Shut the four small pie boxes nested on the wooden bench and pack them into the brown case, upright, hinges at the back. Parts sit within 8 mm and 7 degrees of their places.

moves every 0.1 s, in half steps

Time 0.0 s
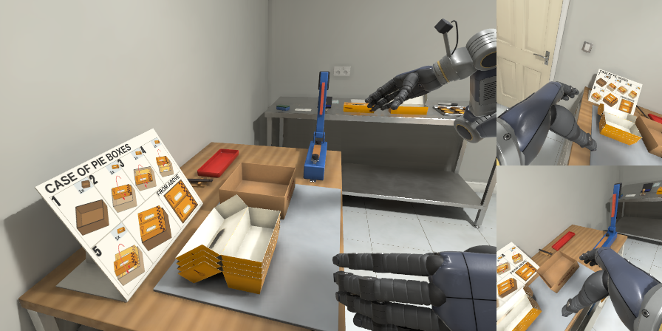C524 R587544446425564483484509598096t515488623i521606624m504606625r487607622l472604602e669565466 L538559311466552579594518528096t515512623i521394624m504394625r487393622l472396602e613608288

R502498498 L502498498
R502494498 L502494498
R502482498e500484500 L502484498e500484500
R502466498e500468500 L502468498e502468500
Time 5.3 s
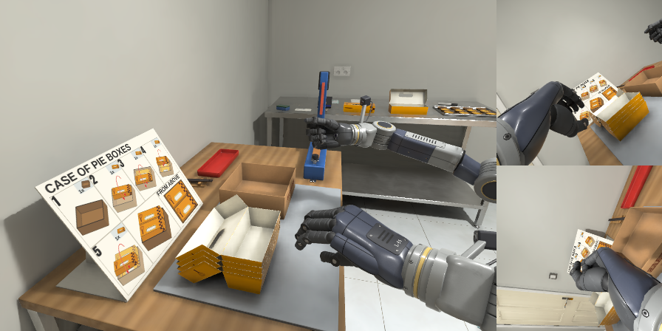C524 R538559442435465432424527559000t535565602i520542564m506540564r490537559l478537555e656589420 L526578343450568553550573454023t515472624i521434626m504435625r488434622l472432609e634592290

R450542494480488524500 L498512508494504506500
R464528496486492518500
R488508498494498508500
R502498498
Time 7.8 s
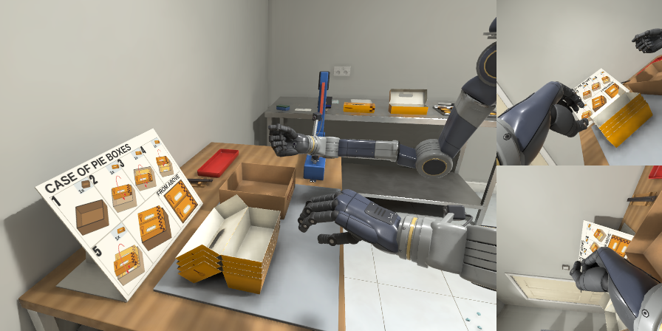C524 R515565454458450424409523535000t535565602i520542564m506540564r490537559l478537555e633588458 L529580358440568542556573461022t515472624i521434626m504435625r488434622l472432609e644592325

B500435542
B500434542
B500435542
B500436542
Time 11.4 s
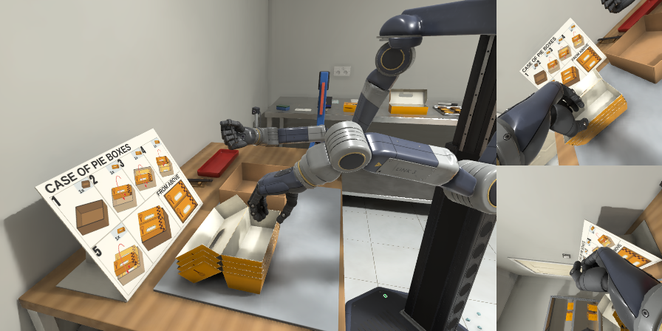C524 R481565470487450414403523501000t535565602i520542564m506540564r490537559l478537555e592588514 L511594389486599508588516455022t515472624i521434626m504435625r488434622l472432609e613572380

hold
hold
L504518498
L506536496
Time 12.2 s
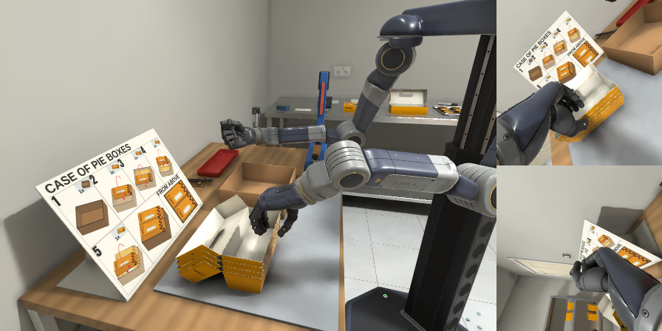C524 R481565470487450414403523501000t535565602i520542564m506540564r490537559l478537555e591588514 L512603389486599507588515455022t515472624i521434626m504435625r488434622l472432609e615574381

L502522500
L502520500
L504512500
hold
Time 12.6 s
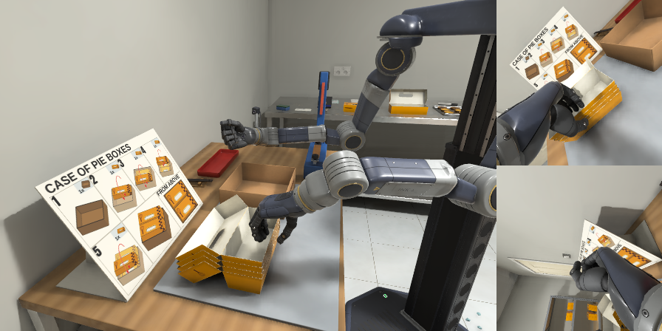C524 R481565470487450414403523501000t535565602i520542564m506540564r490537559l478537555e591588514 L512607389486599507588515455022t515472624i521434626m504435625r488434622l472432609e616575381

L502498498
hold
Lt500496500i500505500m500504500r500504500l500504500
Lt500495500m500505500r500505500l500505500
Li500506500m500505500r500505500l500505500
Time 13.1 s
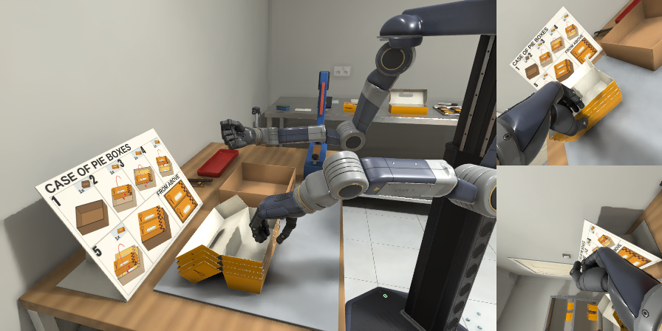C524 R481565470487450414403523501000t535565602i520542564m506540564r490537559l478537555e591588514 L511607389486599507588515455016t515469624i521438626m504438625r488437622l472436609e615575381

Lt500496500i500506500m500505500r500505500l500505500
Lt500496500i500506500m500505500r500505500l500505500
Lt500496500i500501500m500505500r500505500l500505500
Lt500496500m500505500r500505500l500506500
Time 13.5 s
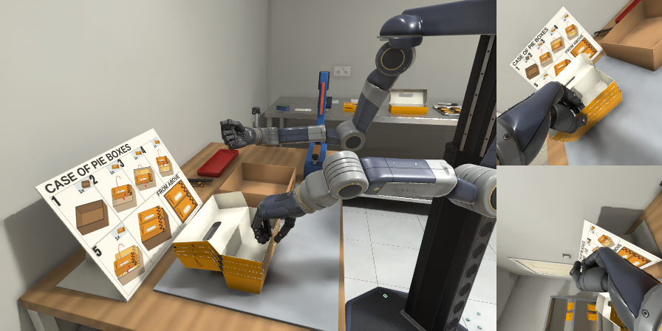C524 R481565470487450414403523501000t535565602i520542564m506540564r490537559l478537555e591588514 L511607389486599507588515455006t515464624i521442626m504444625r488443622l472442609e615575381

Lt500496500m500505500r500505500l500505500
Lt500496500m500501500r500505500
Lt500495500m500500499
Lt500497499i500504499m500503499r500503500l501503500
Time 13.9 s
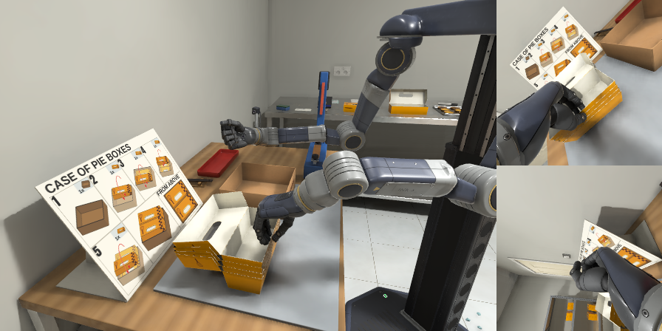C524 R481565470487450414403523501000t535565602i520542564m506540564r490537559l478537555e591588514 L511607389486599507588515455001t516459625i521441626m504445626r487449622l472447609e615575381

Lt501487494i499510496m500507497
Lt502478489i499514494m501509496r501504498
Lt503475488i499513495m501508496r501505498
hold
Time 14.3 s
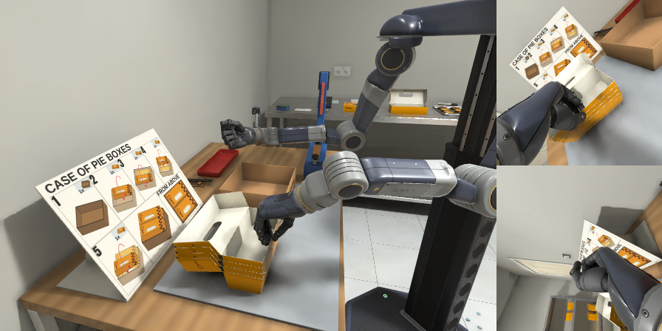C524 R481565470487450414403523501000t535565602i520542564m506540564r490537559l478537555e591588514 L511607389486599507588515455000t516457623i521445625m505447625r488451622l473449609e615575381

Lt503475487i499513495m500508496
Lt503472485i499515493m500510495r501505498
L504498500t504469482i499517492r501505497
L504496500t504469482m501511494
Li502517492
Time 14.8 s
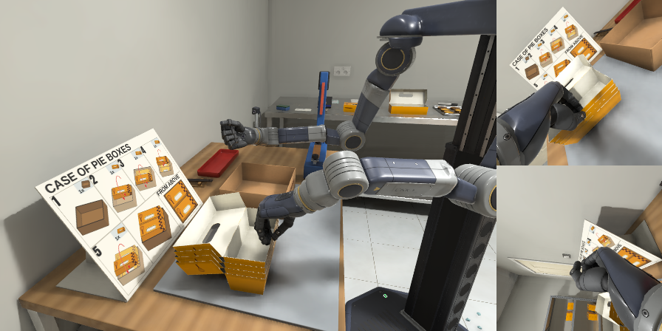C524 R481565470487450414403523501000t535565602i520542564m506540564r490537559l478537555e591588514 L512607389486599507588515455000t516456623i516445624m503448625r488452621l473449609e616575381

L504498498t503470483i503518492r500503498
hold
Lt500470483r500501500
hold
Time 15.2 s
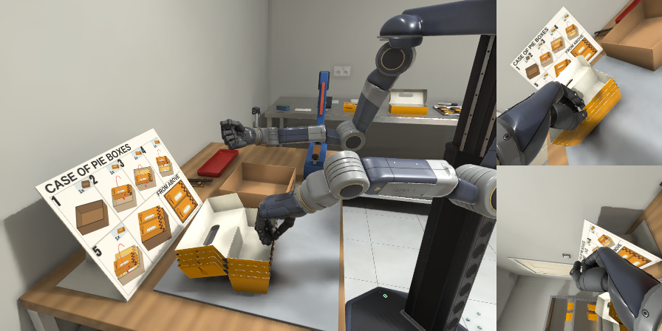C524 R481565470487450414403523501000t535565602i520542564m506540564r490537559l478537555e591588514 L512607388486599507588515456000t520457623i524444625m504449624r488453620l473449609e616575381

R502498500 L504490502502500504500
R500498500 L504476500504502508500t498469483m501508496r500501499
R500498500 L504464498506502512500
L506458498508502514500
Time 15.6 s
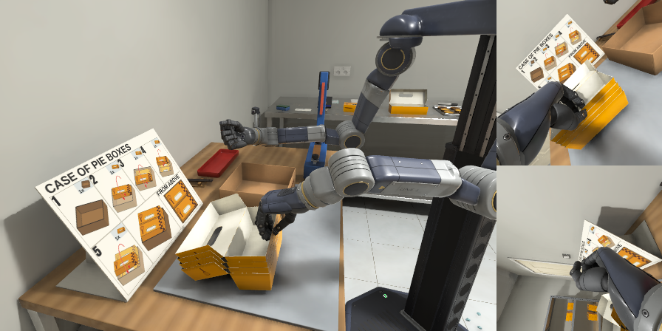C524 R480565470487450414403523501000t535565602i520542564m506540564r490537559l478537555e591588514 L512603389481598509587521455000t520456623i524444625m505449625r487451621l473449609e617576381

L508454498508504514500t497470483m500510494r501504498
L508448496508504516500
L508440496510504518500
L512434496510504518500t496471483
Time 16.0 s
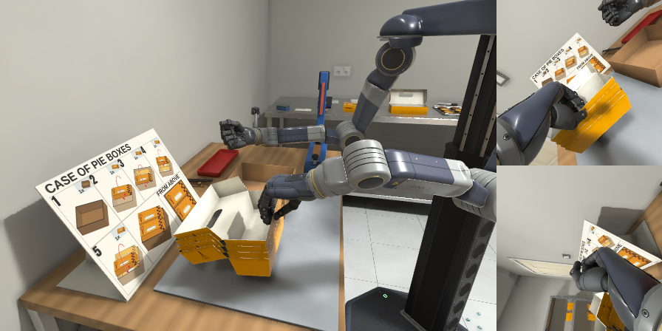C524 R480565470487450414403523501000t535565602i520542564m506540564r490537559l478537555e591588514 L512592388470594516582534455000t520456623i524444625m503449625r487451621l473449609e619578381

L512446496508504514500
L508474498
hold
Lt495471483m502510494
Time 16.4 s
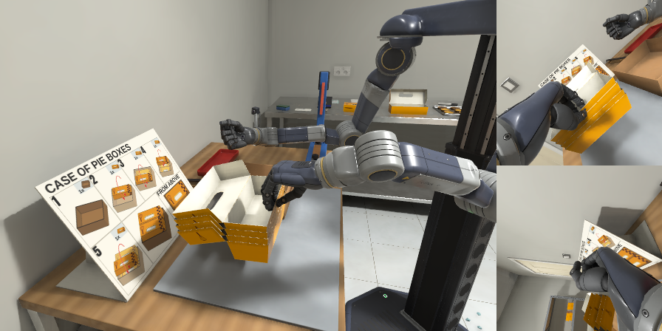C524 R480565470487450414403523501000t535565602i520542564m506540564r490537559l478537555e591588514 L513585388465592520580540455000t519456623i524444625m503449625r487451621l473449609e620578380

hold
hold
hold
R506496498 Lt494471483i495520490r501505498
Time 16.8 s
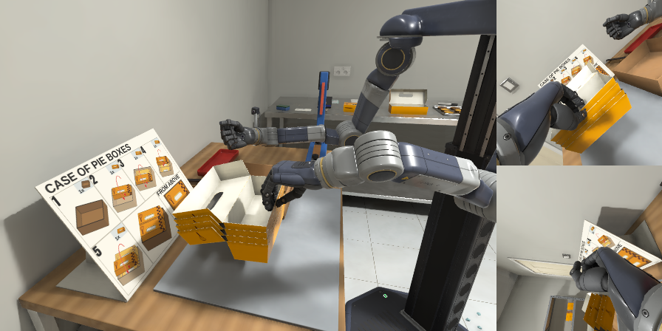C524 R480565470487450414403523501000t535565602i520542564m506540564r490537559l478537555e591588514 L513585388465592520580540455000t520456623i524444625m505448625r487451621l473449609e620578380

hold
hold
R504498500 Lt493471483r502506497
hold
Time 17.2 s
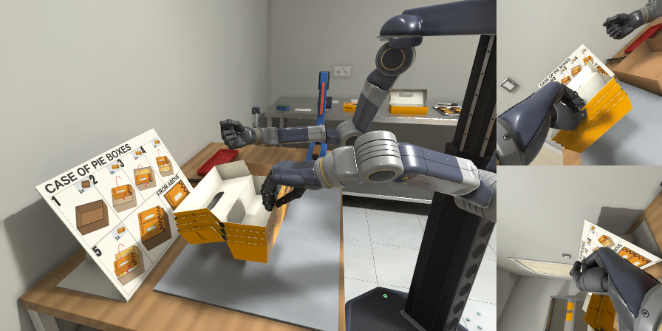C524 R480565470487450414403523502000t535565602i520542564m506540564r490537559l478537555e591588514 L513585388465592520580540455000t519457623i525444625m505449625r488451621l473449609e620578380

hold
hold
Lt492471484r500505497
hold
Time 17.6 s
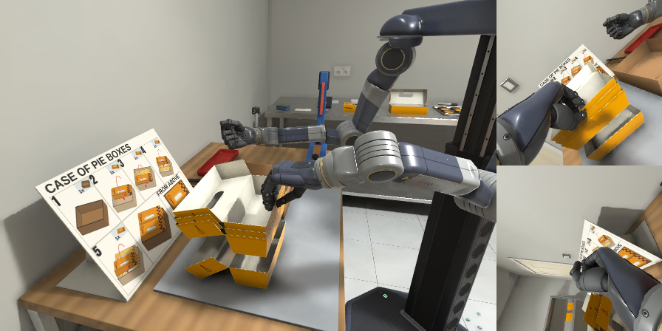C524 R480565470487450414403523501000t535565602i520542564m506540564r490537559l478537555e591588514 L513585388465592520580540455000t519457623i525445625m505449625r488451621l473449609e620578380

hold
hold
hold
Lt492471484i495520490r502506497
hold
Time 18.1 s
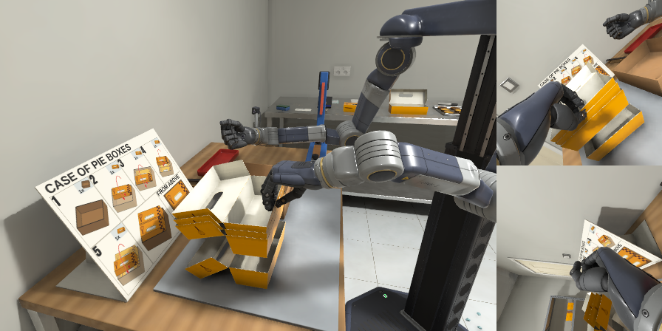C524 R480565470487450414403523501000t535565602i520542564m506540564r490537559l478537555e591588514 L513585388465592520580540455000t518456623i521444625m505449625r488452621l473449609e620578380

hold
Lt493472484r500503499
hold
hold
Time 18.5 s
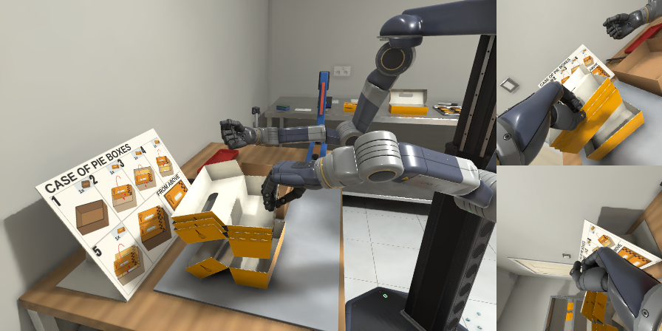C524 R480565470487450414403523501000t535565602i520542564m506540564r490537559l478537555e591588514 L513585388465592520580540455000t516456623i518444625m504449625r488454620l473449609e620578380

L502510510492506498500
L500524520484514494500
L500534520484514494500
L502536512490508498500
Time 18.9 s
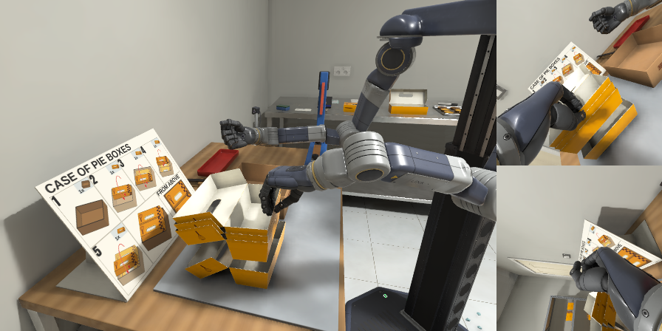C524 R480565470487450414403523501000t535565602i520542564m506540564r490537559l478537555e591588514 L513591391470594513577532445000t516456623i518444625m504449625r488454620l473449609e618577380

L504536506
L506536500
L508534498
L508532498500500500500
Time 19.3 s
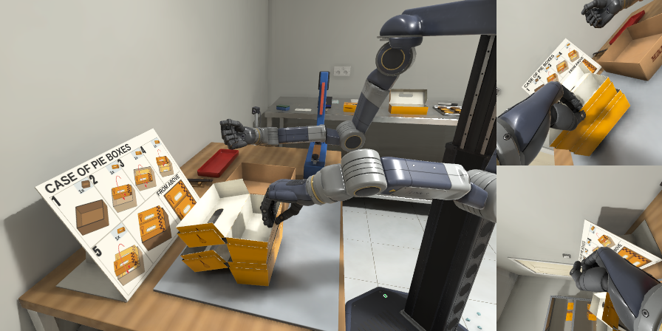C524 R481565470487450414403523501000t535565602i520542564m506540564r490537559l478537555e591588514 L514599392470595513577532444000t516456623i518444625m504449625r488454620l473449609e620578382

L504524498
L504520498t493472484r501502499
L506518498
L504514498
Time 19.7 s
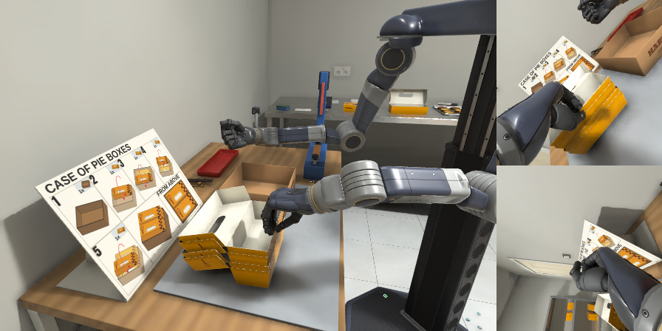C524 R480565470487450414403523501000t535565602i520542564m506540564r490537559l478537555e591588514 L514604391470595513577532444000t516456623i518444625m504448625r488453621l473449609e621580382

L504508498
hold
hold
hold
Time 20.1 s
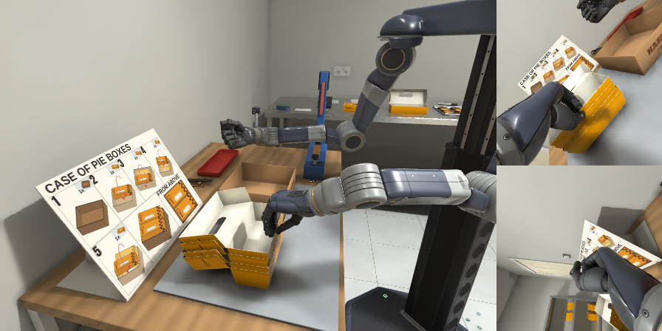C524 R481565470487450414403523501000t535565602i520542564m506540564r490537559l478537555e591588514 L514605391470595513577532444000t516456623i518444625m504448625r488453621l473449609e622580382

L496496502496502488500
L490492506492502478500
L486490506494500478500
L486490506496500482500
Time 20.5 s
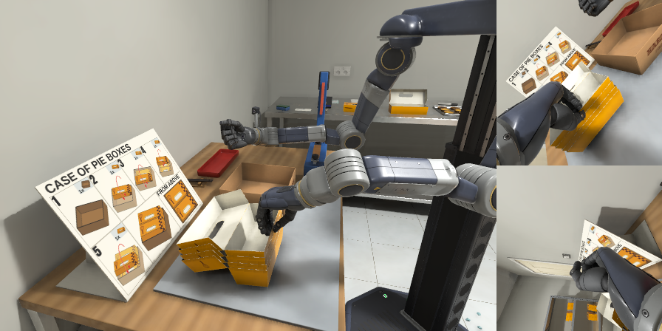C524 R480565470487450414403523502000t535565602i520542564m506540564r490537559l478537555e591588514 L512604392484598509580518442000t516456623i518444625m504448625r488453621l473449609e615574381

L490490506496500486500
L492490504496500490500t493473485i502522490m500511494
L496492502498500494500
L500494500498500498500
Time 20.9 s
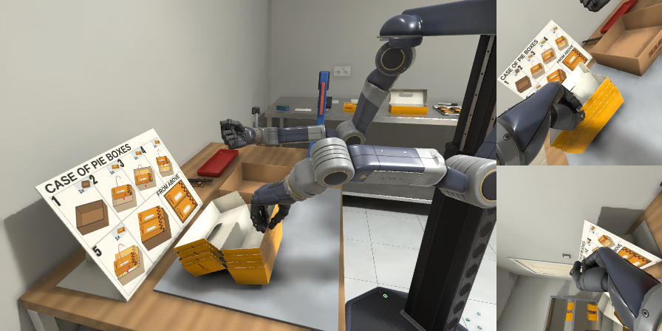C524 R480565470487450414403523501000t535565602i520542564m506540564r490537559l478537555e591588514 L510602393491599507581511442000t515456623i518444625m501449625r488453621l473449609e609569380

L502496498i502522489m504512493
L500494500500500500500
L498492500500500498500
L498488500
